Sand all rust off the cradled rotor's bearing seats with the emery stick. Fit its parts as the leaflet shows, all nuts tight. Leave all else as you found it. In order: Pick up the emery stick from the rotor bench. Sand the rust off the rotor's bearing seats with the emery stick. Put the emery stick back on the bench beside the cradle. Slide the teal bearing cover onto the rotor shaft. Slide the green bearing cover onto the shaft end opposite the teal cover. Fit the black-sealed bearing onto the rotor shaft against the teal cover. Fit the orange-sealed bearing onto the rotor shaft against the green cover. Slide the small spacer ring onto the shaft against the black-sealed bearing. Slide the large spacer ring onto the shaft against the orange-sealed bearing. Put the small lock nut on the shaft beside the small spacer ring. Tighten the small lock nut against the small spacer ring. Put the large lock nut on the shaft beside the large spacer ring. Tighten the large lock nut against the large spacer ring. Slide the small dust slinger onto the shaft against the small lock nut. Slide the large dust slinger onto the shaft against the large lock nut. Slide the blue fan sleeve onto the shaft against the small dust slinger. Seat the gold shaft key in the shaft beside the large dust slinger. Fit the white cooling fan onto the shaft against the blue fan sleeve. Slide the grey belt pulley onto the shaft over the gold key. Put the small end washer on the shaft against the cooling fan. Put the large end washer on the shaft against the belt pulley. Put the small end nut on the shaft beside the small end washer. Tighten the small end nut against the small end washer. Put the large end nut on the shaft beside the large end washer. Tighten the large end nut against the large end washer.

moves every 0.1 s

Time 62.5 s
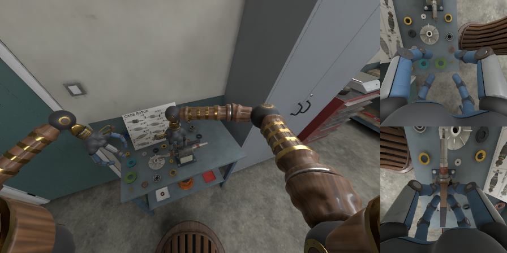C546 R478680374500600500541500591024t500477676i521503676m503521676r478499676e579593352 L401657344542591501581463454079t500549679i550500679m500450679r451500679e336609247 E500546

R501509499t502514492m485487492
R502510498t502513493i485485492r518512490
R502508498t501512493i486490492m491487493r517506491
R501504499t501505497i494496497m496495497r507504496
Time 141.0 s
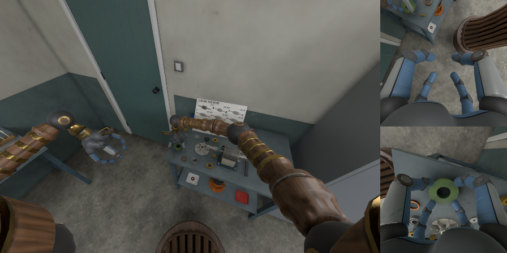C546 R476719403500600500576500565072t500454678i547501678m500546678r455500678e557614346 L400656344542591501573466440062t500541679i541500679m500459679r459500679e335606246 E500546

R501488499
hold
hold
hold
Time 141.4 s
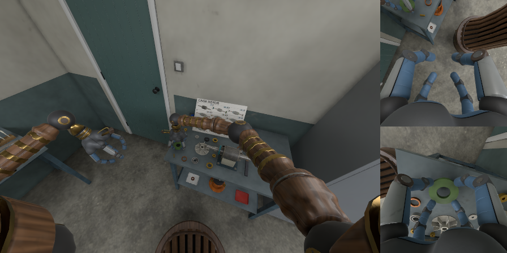C546 R476717404500600500576500565072t500454678i547501678m500546678r455500678e558613347 L400656344542591501573466440062t500541679i541500679m500459679r459500679e335606246 E500546

hold
R507488496500500502500
R515478493501501505500e531490504
R527471490502502508500i468498486m502470486e553487502
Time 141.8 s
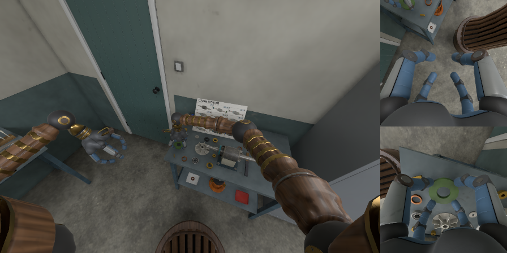C546 R478713402497600501576502564072t500454678i547501678m500546678r455500678e566611347 L401656344543590501573466440062t500541679i541500679m500459679r459500679e335606246 E500546

R535470486502503510500e564491496
R540470483502504511500e569497488
R542470482502504512500e570501480
R543471482502503513500e570503473
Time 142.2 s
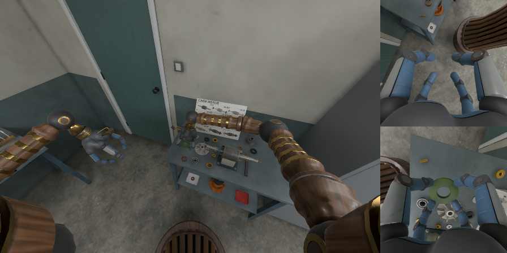C546 R493700396481598506579511561072t500453678i547500678m500545678r455500678e596609343 L400656344543591501573466440062t500541679i541500679m500459679r459500679e335606246 E500546

R544472482501503513500e567505467
R545473482501504514500e564507461
R546473483501504514500e559509456
R548476483500503514500e554511451
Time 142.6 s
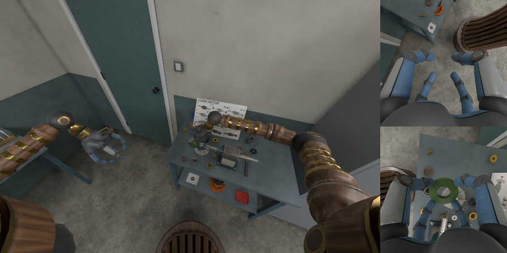C546 R509690390465593510578524557072t500453678i547500678m500545678r455500678e626612326 L400656344543590501573466440062t500541679i541500679m500459679r459500679e335606246 E500546

R549477483500503514500e549510448
R550479484500503514500e543511446
R550480485499502514500e537512444
R551482486499502514500e530513445
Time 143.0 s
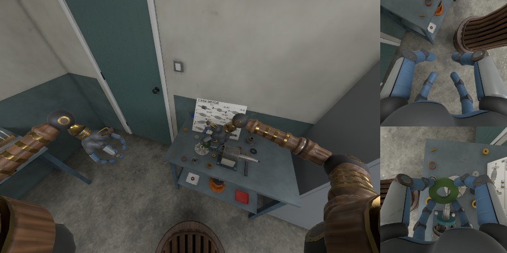C546 R531679383445583512574541554072t500453678i547500678m500545678r455500678e645616302 L400656345543591501573466440062t500541679i541500679m500459679r459500679e334606246 E500546

R551483487498502514500e524514446
R552485487498502514500i468497487m502470487e517516449
R553486488498501514500e512515452
R553488489498501514500e507515458
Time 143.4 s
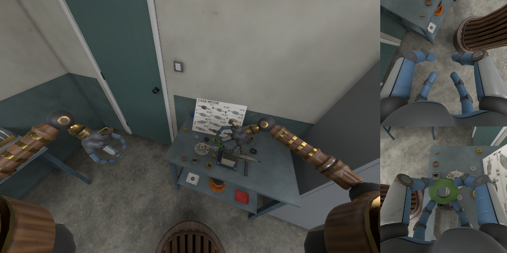C546 R553672378430570512565557551072t500453678i547500678m500545678r455500678e654623278 L400656345542591501573466440062t500541679i541500679m500459679r459500679e334606247 E500546

R553489490497501514500e503514464
R553491489497501514500e500514469
R553493488498501514500e498514473
R553496487499502514500e496514476
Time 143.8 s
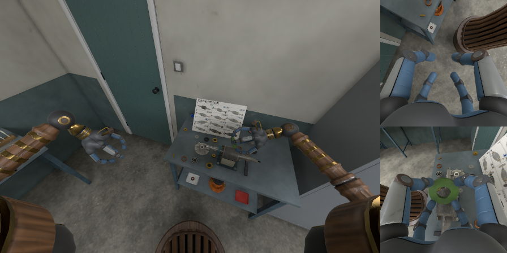C546 R572668374418556512555569548072t500453678i547500678m500545678r455500678e655629263 L400656345542591501573466440062t500541679i541500679m500459679r459500679e334606247 E500546

R553500487499502513500e495513480
R552504485499502513500e494513484
R551509484500502513500e492514487
R550514483502503513500e491514489
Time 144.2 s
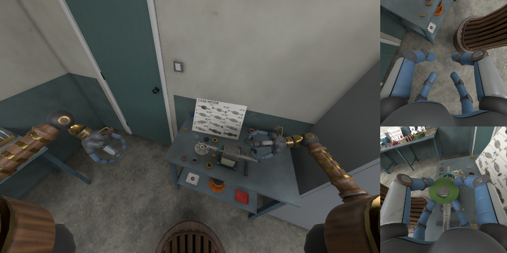C546 R595668369409539514541579545072t500453678i547500678m500545678r455500678e652635254 L400656345542591501573466440062t500541679i541500679m500459679r459500679e334606247 E500546

R546520482502504513500e490515491
R543526481503505512500e488516494
R539531480504505510500
R535536479504505510500
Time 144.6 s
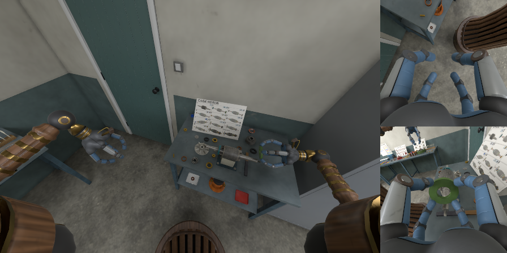C546 R617680361405519523528584547072t500453678i547500678m500545678r455500678e647642250 L399656345542591501573467440062t500541679i541500679m500459679r459500679e334606247 E500546

R531539480505505510500
R524535484505505509500
R516530488504504507500
R505523492502503505500e493506512
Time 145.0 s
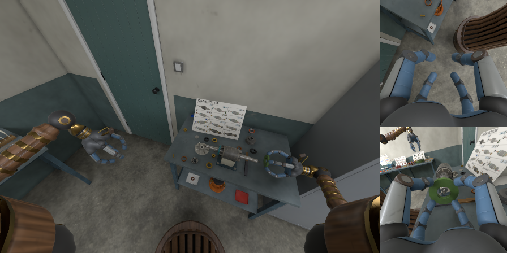C546 R628694354405504531520584551072t500453678i547500678m500545678r455500678e641649254 L399656345542591501573467440062t500541679i541500679m500459679r459500679e334606247 E500546

R496516496502502504500e494506507
R491509500e494506504
R490504502e495504502
R493500501500501500500e497502499
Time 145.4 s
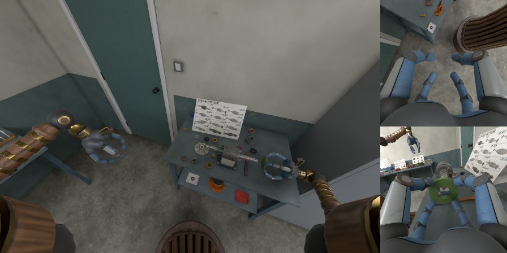C546 R625699354405500533518583552072t500453678i547500678m500545678r455500678e639651255 L399656345542591501573467440062t500541679i541500679m500459679r459500679e334606247 E500546

Re499501499
R499499499500500500500
hold
hold
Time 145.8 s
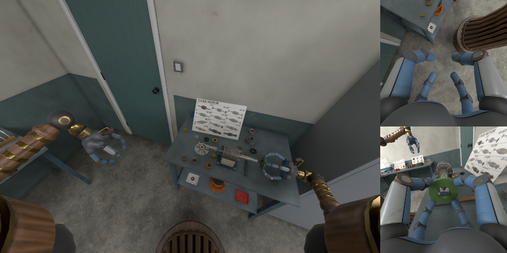C546 R624699354406500533518584552072t500453678i547500678m500545678r455500678e638651255 L399656345542591501573467440062t500541679i541500679m500459679r459500679e334606247 E500546

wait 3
R499499499
Ri468498486m502470487r529498487
hold
hold
R486499504
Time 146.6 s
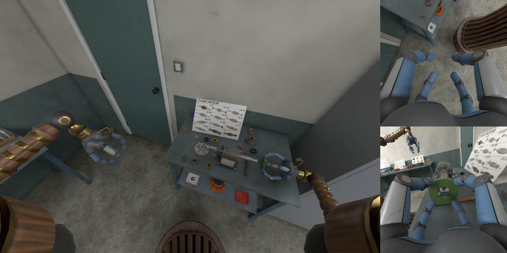C546 R624699355406500533518584552072t500453678i547500678m500545678r455500678e638651255 L399656345542591501573467440062t500541679i541500679m500459679r459500679e334606247 E500546

R473499508
R467499510
R469498510e491509495
R469499510e491508496
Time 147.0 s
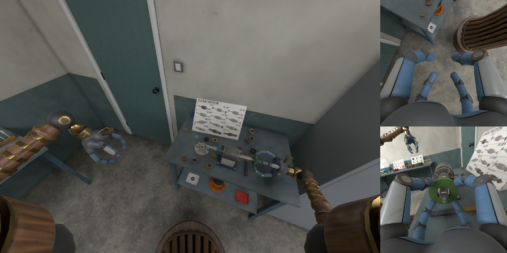C546 R611700359406500533518584552072t500453678i547500678m500545678r455500678e634656252 L400656345542591501573466440062t500541679i541500679m500459679r459500679e334606247 E500546

R470499510e490509498
R470498510e489509499
R471498509e490508499
R479499506
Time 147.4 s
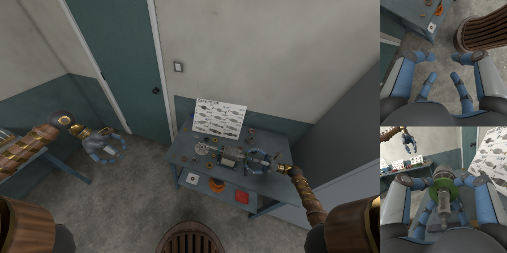C546 R597699364406500533518584552072t500453678i547500678m500545678r455500678e630659251 L400656345542591501573466440062t500541679i541500679m500459679r459500679e334606247 E500546

R488499503
R495499501
R497499500
R496499500
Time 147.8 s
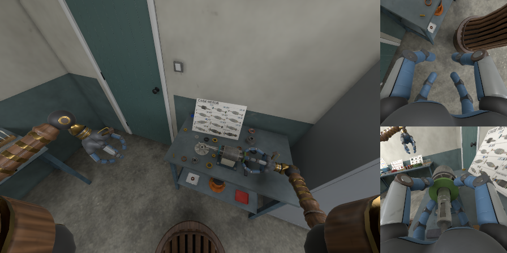C546 R595699365406500533518584552072t500453678i547500678m500545678r455500678e628661250 L400656345542591501573466440062t500541679i541500679m500459679r459500679e334606247 E500546

R495499500
R495499501i467497485r528499488
R495499501
hold
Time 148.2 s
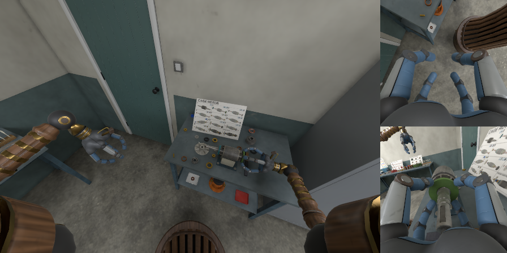C546 R593699366406500533518584552072t500453678i547500678m500545678r455500678e627661250 L400656345542591501573466440062t500541679i541500679m500459679r459500679e334606247 E500546

R499499499
hold
hold
hold
R498499499
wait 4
Rt500512496i483498494m501484495r515499495 L509504498500501501500
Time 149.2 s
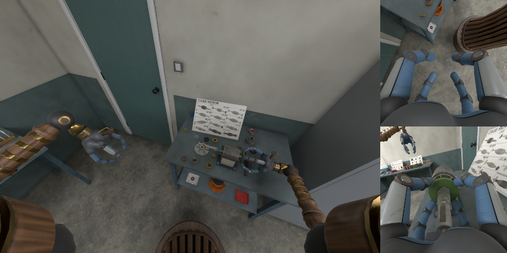C546 R593699366406500533518584552072t500453678i547500678m500546678r455500678e627661250 L400657345542591501573467440062t500541679i541500679m500459679r459500679e334606247 E500546

Rt500499500i499500500m500499500r501500500 L520510497501503503500
Ri501500500m500501500r499500500 L531515496501504505500
R499499499t500499500i501500500m500501500r499500500 L538518495501505506500
Rt500498500i501500500m500501500r499500500 L542520495501505506500e505505528
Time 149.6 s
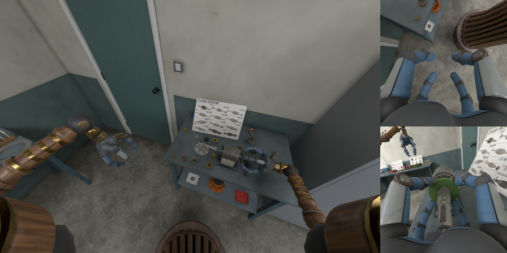C546 R593699366406500533518584552077t500451679i550501678m500548679r453500678e627661250 L414664344535594499571473435062t500541679i541500679m500459679r459500679e335609254 E500546

R500499499t500497500i502500500m500502500r498500500 L540519496502505506500
R503499498t500494500i506499500m500506500r493500500 L531515497502504504500
R508499496m500507500r492500500 L521510498501503502500
R521499491i503500500m500505500r495500500 L510505498
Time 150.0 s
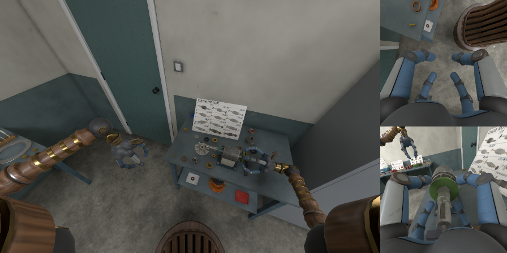C546 R594699365406500533518584552088t500446679i554500679m500553679r447500679e627661250 L425670343530595499569478431062t500541679i541500679m500459679r459500679e338611264 E500546

R532499487m500502500e513489503 L503501498
R538499485e516487505 L500499498500500500500
R538500485m500499500e515488507
R538500486e514488509
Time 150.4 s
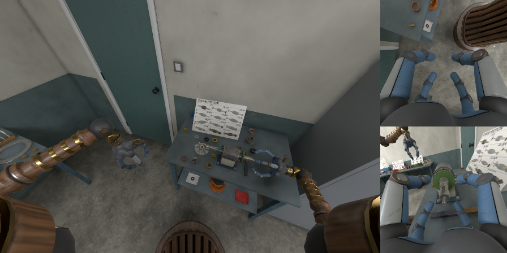C546 R612699359406500533518584552090t500445679i555500679m500555679r445500679e633656251 L426670343529596499569478431062t500541679i541500679m500459679r459500679e338611265 E500546

R535498487t500502500i498500500m500497500r502500500e514487509
R526493492499499496500t500508500i492500500m500492500r508500500
R514488499498497493500t500512500i489500500m500488500r511500500
R504482507497496489500t500512500i489500500m500488500r511500500
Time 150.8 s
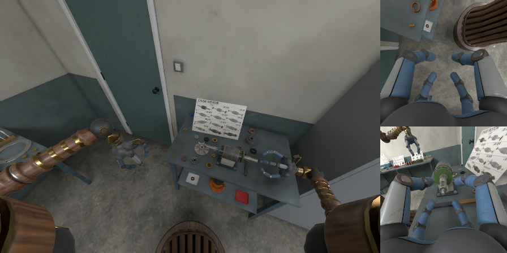C546 R621697357405505532521583551076t500453679i549500679m500548679r452500679e639651252 L426670343529596499569478431062t500541679i541500679m500459679r459500679e338611265 E500546

R495478513496495485500t500512500i488500500m500488500r512500500
R490475514495494484500t500512500i488500500m500488500r512500500
R488474513495494485500t500505500i489500500m500493500r511500500
R487474510495495485500t500505500i495500500m500494500r505500500e521473502
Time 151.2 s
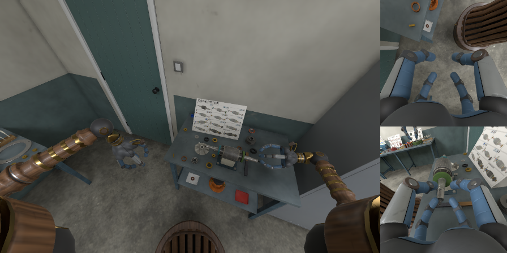C546 R617687363407531521538580547048t500466679i534500679m500534679r467500679e647642252 L426670343529596498569478431062t500541679i541500679m500459679r459500679e338611265 E500546

R487474507496496484500t500501500i499500500m500498500r501500500e522471501
R486473503496496484500t500506498i494500497m500492497r506500497
R484473500496496485500t500501500i498500500m500498500r502500500
R484473496496496485500t500503499i495500498m500495498r505500498
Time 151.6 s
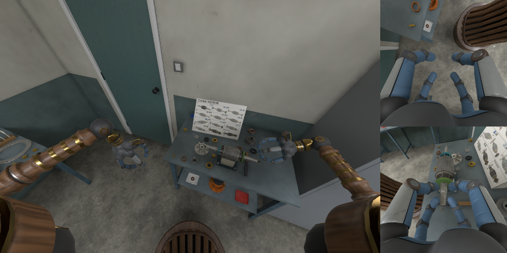C546 R612678364415551514551573546039t500470678i530500677m500529678r470500677e656629252 L426670343529596498569478431062t500541679i541500679m500459679r459500679e338611265 E500546

R484474493496497484500t500506497i490500496m500490495r510500496
R484474490496498484500t500500501i500499500m500499500r500499500e519463501
R484474488496498484500t500497502i504500503m500505503r496500503e518461503
R485475485496498484500
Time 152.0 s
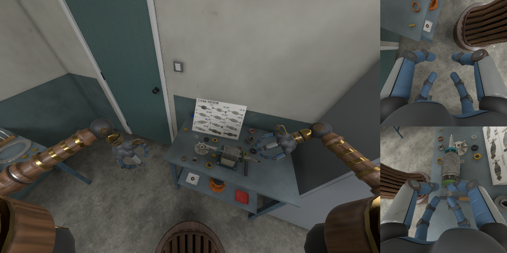C546 R605667359433574506568559543038t500470679i529500678m500528678r471500678e664614251 L426670343529596498569478431062t500541679i541500679m500459679r459500679e338611265 E500546

R485476482496498484500
R486478478496499484500i501500500m500501500r499500500
R487479477496499485500
R490483480497500488500
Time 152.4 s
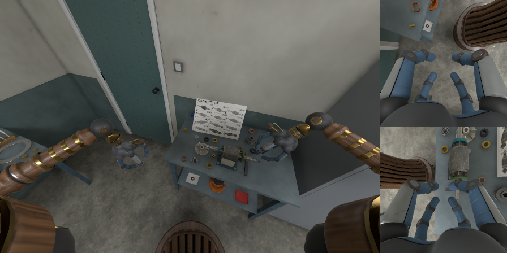C546 R601659351450587501579545542041t500469679i531500679m500530679r470500679e669598251 L426670343529596498569478431062t500541679i541500679m500459679r459500679e338611265 E500546

R493488486498500491500
R497494492499499495500
R499497497
hold
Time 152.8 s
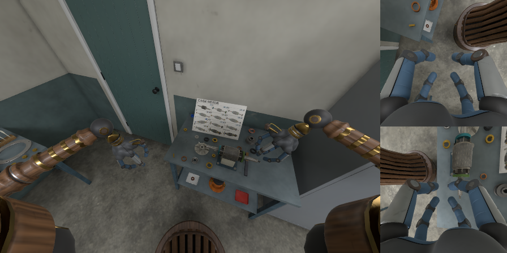C546 R599656348458591500583538541041t500469679i531500679m500530679r470500679e671592252 L426670343529596498569478431062t500541679i541500679m500459679r459500679e338611265 E500546

hold
hold
B506498500
B518494500
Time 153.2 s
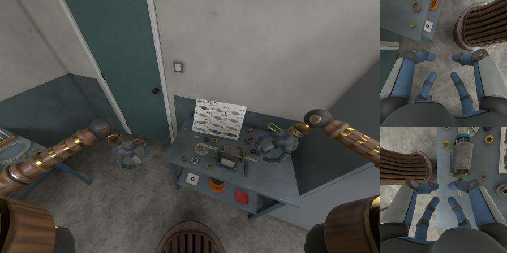C546 R599656348458591500582538541041t500469679i531500679m500530679r470500679e671592253 L426670344530596499569478431062t500541679i541500679m500459679r459500679e338611265 E500546

B529490500
B538487501
B543485501
B543485500
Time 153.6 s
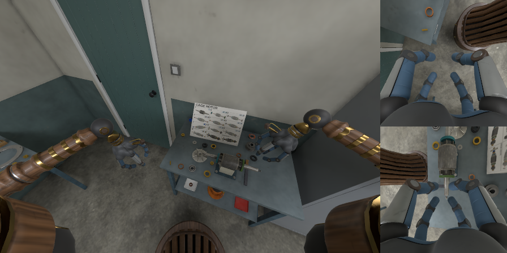C546 R599656348458591499582539541041t500469679i531500679m500530679r470500679e670592250 L426671343530596498569478431062t500541679i541500679m500459679r459500679e337611262 E500546

B538487500
B530490500
B518493500
B507497500
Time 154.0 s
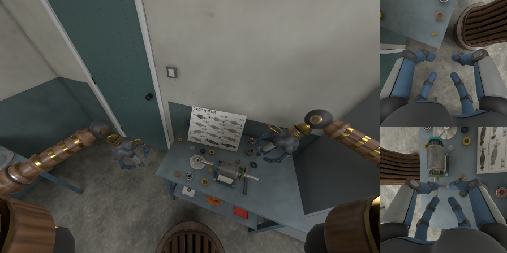C546 R599656346458591499582539541041t500469679i531500679m500530679r470500679e670592249 L426670341529596498569478431062t500541679i541500679m500459679r459500679e337611262 E500546

hold
hold
hold
hold
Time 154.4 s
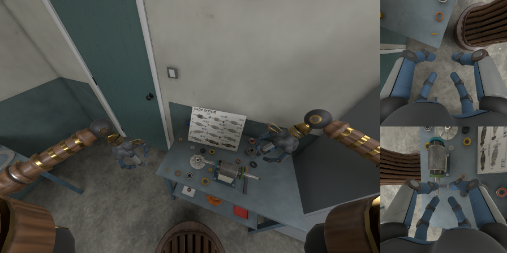C546 R599656348458591500582539541041t500469679i531500679m500530679r470500679e671592253 L426670343530596499569478431062t500541679i541500679m500459679r459500679e338611265 E500546

hold
hold
hold
hold
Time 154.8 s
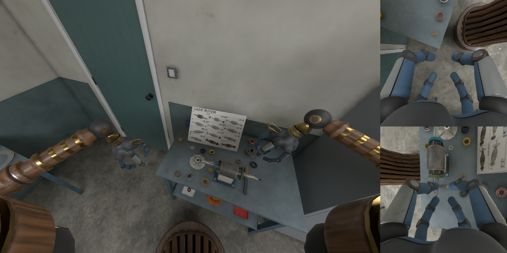C546 R599656347458591499582539541041t500469679i531500679m500530679r470500679e671592252 L426670343529596498569478431062t500541679i541500679m500459679r459500679e338611264 E500546

hold
L510506499500502502500
L522513500500503503500
L534519500500505505500
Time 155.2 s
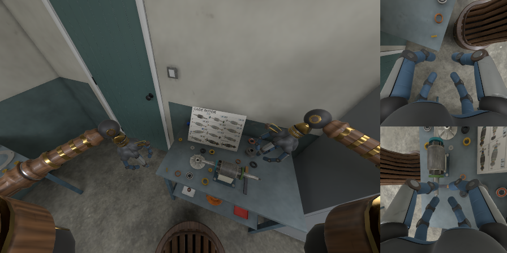C546 R599656348458591499582539541041t500469679i531500679m500530679r470500679e671592252 L432674343526596497567480429062t500541679i541500679m500459679r459500679e340612270 E500546

L541523500500506506500
L545524500500506506500e524510549
L544524500501506506500e527509548
L544523500501507505500e531512545
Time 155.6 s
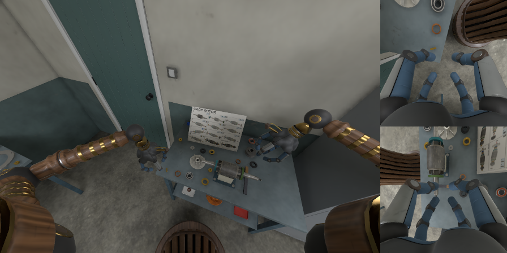C546 R599656347458591499582539541041t500469679i531500679m500530679r470500679e670592252 L451685344517598495562486423062t500541679i541500679m500459679r459500679e349617289 E500546

L545523500501507504500e535514543
L545523500502506504500e537513541
L545521499503506504500
L546519498503506504500
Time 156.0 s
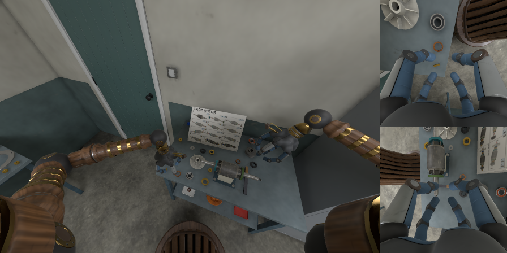C546 R599656347458591499582539541041t500469679i531500679m500530679r470500679e670592252 L469694344510599495556490417062t500541679i541500679m500459679r459500679e365623308 E500546

L546518496503507504500
L547518495503507504500e547509533
L546518495503506504500e548508531
L540520495503506503500e544509523
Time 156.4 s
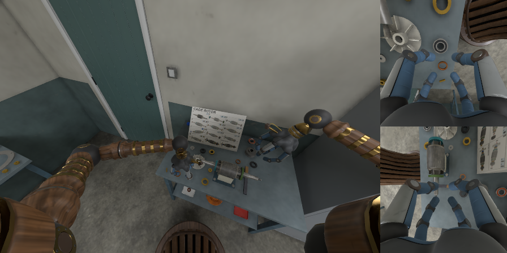C546 R599656347458591499582539541041t500469679i531500679m500530679r470500679e670592252 L489703343503600498548497412062t500541679i541500679m500459679r459500679e385627322 E500546

L533522496503505502500
L519517497502503501500
L506511498
L500504499
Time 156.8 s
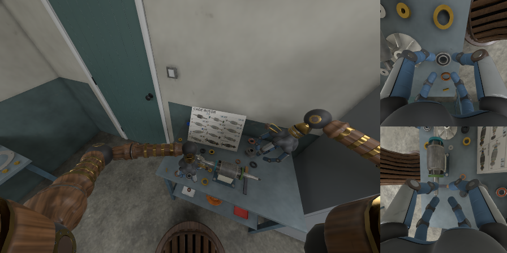C546 R599656347458591499582539541041t500469679i531500679m500530679r470500679e670592252 L498711342500600500543500410062t500541679i541500679m500459679r459500679e396631326 E500546

hold
L499499499
hold
hold
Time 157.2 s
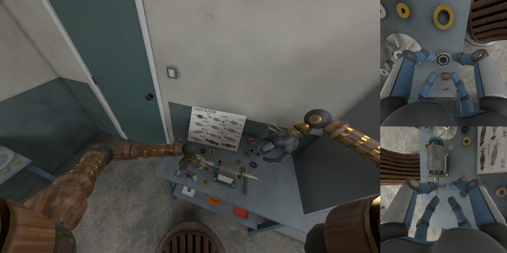C546 R599656347458591499582539541041t500469679i531500679m500530679r470500679e670592252 L499711342500600500543500410062t500541679i541500679m500459679r459500679e396631326 E500546

hold
hold
L498499500
hold
hold
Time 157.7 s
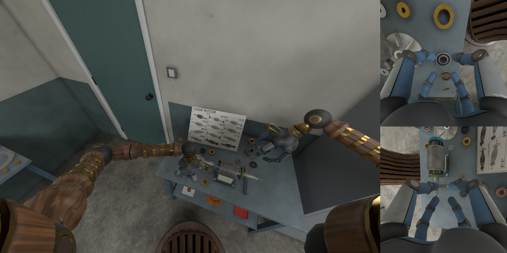C546 R599656347458591499582539541041t500469679i531500679m500530679r470500679e670592252 L498711343500600500543500410062t500541679i541500679m500459679r459500679e396631326 E500546

hold
L498510500
L496521501
L496525501e502506497
